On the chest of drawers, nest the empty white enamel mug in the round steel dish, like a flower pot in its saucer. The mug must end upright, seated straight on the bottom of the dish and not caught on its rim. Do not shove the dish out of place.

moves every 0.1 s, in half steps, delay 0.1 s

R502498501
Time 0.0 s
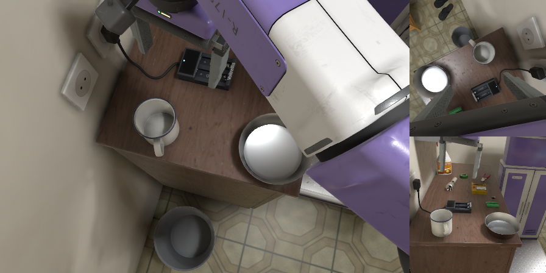C574 R484608311491600497412493546110e544549248

R494512501496502502500
R482536505487506506500
R471560504479510510500
R464574500475514512500
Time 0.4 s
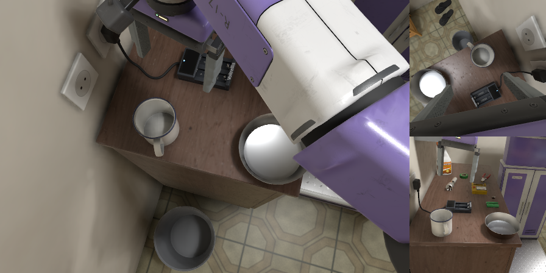C574 R481614312488599491413494550110e543550250

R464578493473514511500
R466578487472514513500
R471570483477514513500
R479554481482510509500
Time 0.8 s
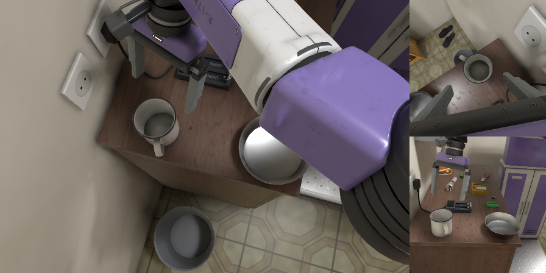C574 R473632309478594473420498559110e538556259

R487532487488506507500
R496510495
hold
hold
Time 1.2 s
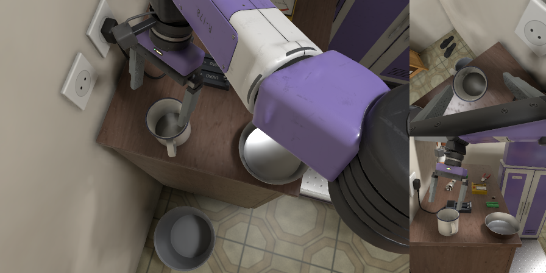C574 R470638307473591467422500563110e537559261

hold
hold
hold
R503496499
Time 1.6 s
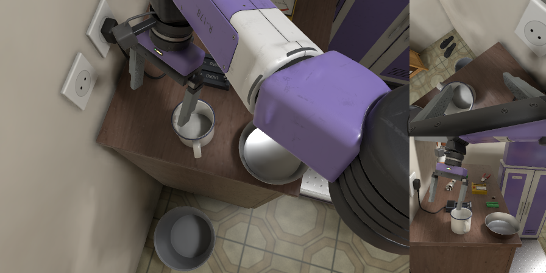C574 R470638307473591467422500563110e537559261

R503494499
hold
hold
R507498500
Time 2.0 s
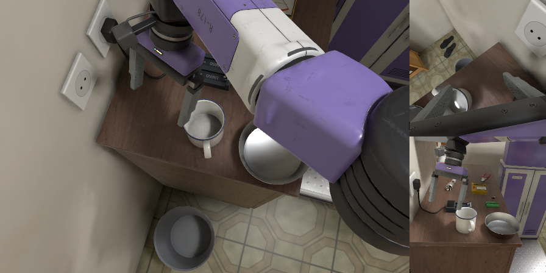C574 R471638307473591467422500563110e537559261

R526498498
R545498494
R565500493
R578500492
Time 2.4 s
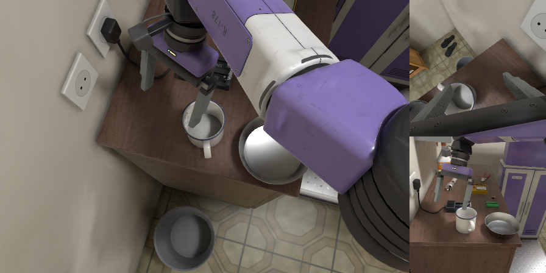C574 R477638306473591467422499563110e538558258

R575502492
R564508490
R539522488
R513534487
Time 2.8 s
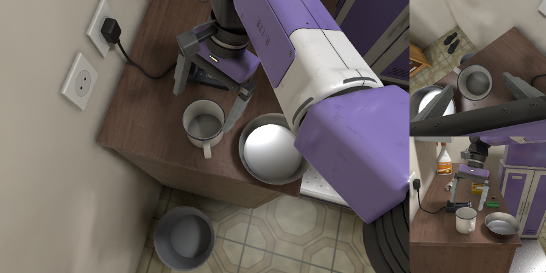C574 R492640304473591467422499563110e541556250

R497538486
R492534487
R492530490
R494524491
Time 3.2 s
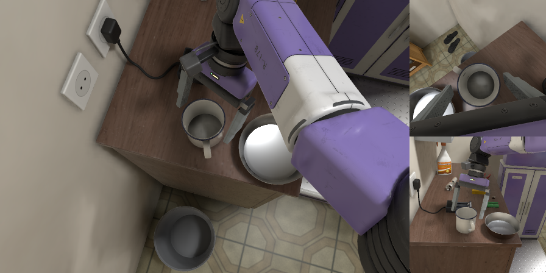C574 R492649301473591467422500562110e542561248

hold
R500500500
R502498501500500500464
hold
hold
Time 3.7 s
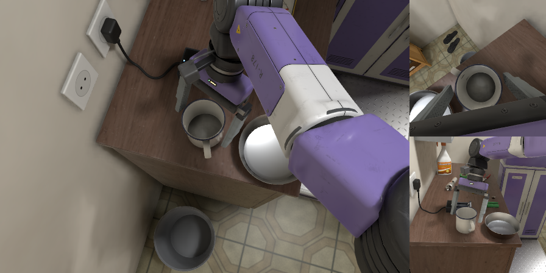C574 R491651300474591467422500562110e542563248

hold
hold
hold
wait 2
R502474501
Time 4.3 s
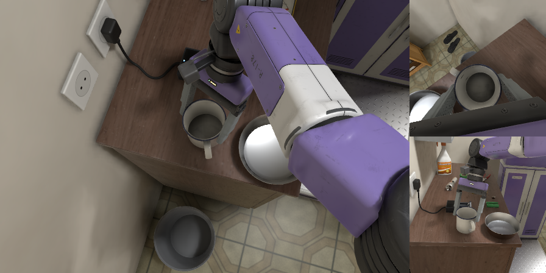C574 R491651300474591467422500562086e542563248

R503448499500502500500
R511428498500506500500
R525422495500508500500
R554440488500512500500
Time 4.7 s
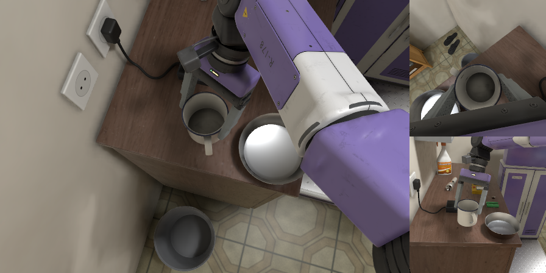C574 R492640300473591468424500565086e543558246

R580468481500512500500
R591488479499512502500
R593500480498512499500
R591506479499512497500
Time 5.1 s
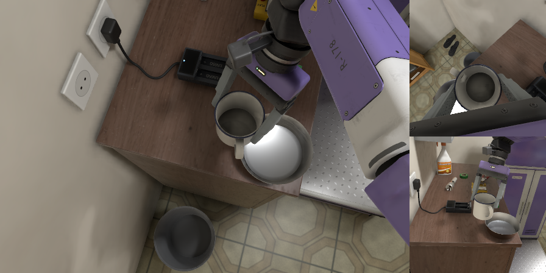C574 R510634296469590471431499572086e550550237

R585508480498512499500
R573508484498510499500
R557508487501506498500
R531504494
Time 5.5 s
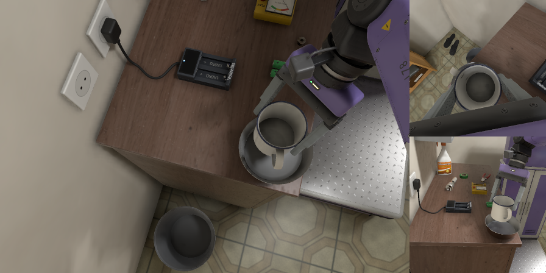C574 R527636292467590473437500578086e557550230

hold
R502498501498500499500
hold
R499500502
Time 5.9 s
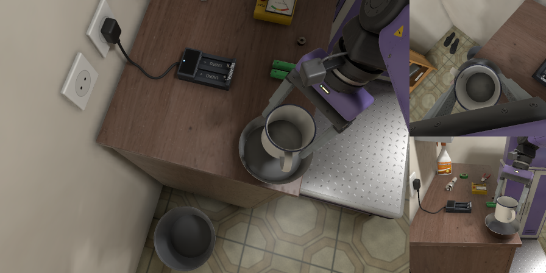C574 R529637292467591474437500578086e558550228

R494516498
R489534495
R492542494e493524503
R495540497
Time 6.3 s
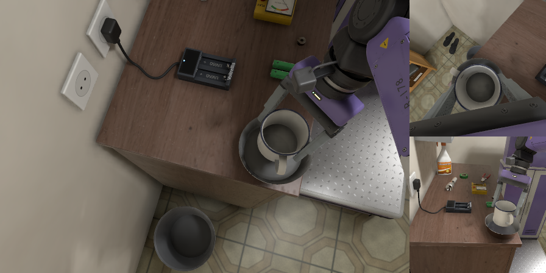C574 R527642291467591474437500578086e557553228

R498532499
R500524500
R502516501
R502510501
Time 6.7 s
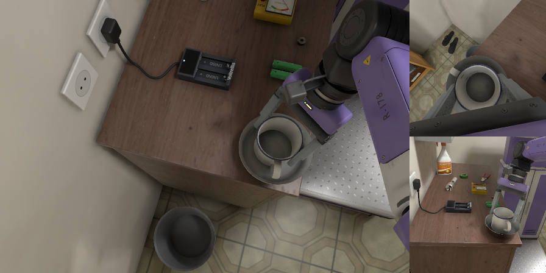C574 R527650290467591474437500578086e556558229

R502504501
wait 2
R500502500502500501524
R500500500
hold
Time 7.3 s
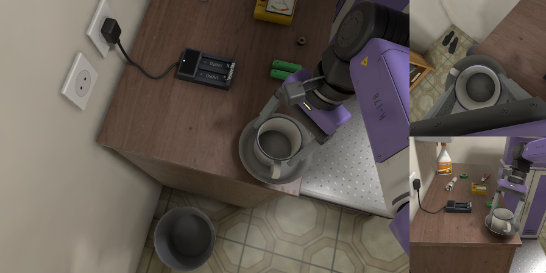C574 R527650290467591473437500578086e555560229

R502498501
R502494501
R502492501
R503480502
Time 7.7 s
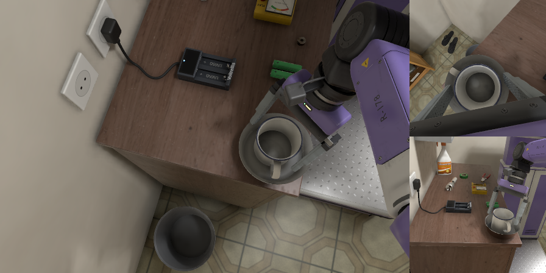C574 R527650290467591474437500578110e556560229

R507462504
R510444507
R513430509
R513424509e512442503
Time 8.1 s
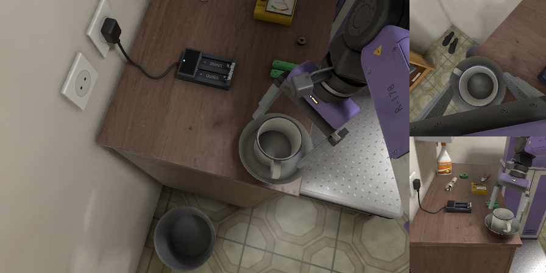C574 R528643291467591474437500578110e557555228

R512424508
R509436508
R507452507
R505472503
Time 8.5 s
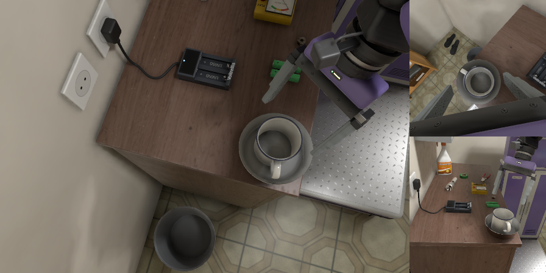C574 R530627293467591474438499578110e560543229

hold
hold
hold
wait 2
R499500502
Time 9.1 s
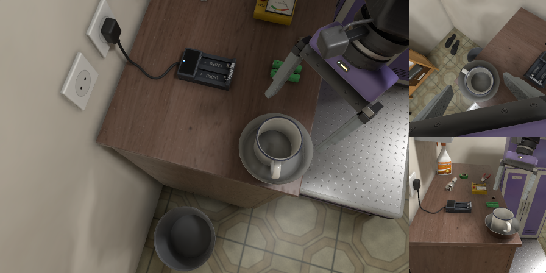C574 R531624294467591474437500578110e560541229

hold
hold
hold
hold
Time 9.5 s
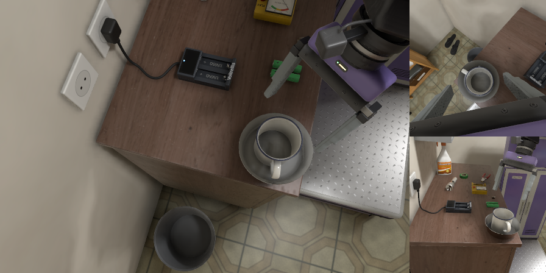C574 R531624294467591474437500578110e560541229

hold
hold
hold
hold
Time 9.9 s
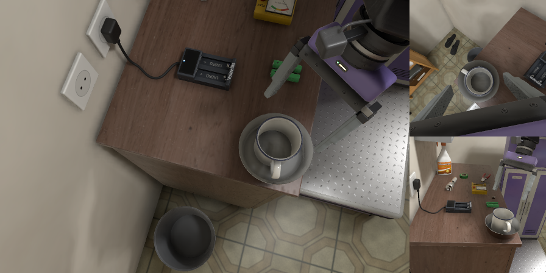C574 R531624294467591474437500578110e560541229

hold
hold
hold
hold
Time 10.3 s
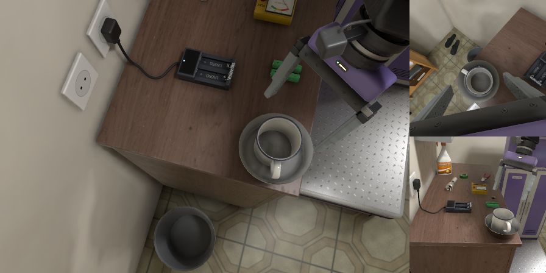C574 R531624294467591474437500578110e560541229

done
